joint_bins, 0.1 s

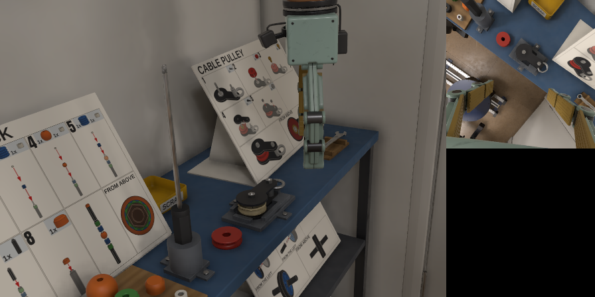R joints 24 32 119 0 30 128, 623 -264 149, 0 0 -100, 48 -88 0, 146. Torso joints 47. Camera 272 506 495, 54 -75 -38, -83 -56 -7

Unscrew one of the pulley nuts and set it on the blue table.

126 129 126 127 128 130 154 128
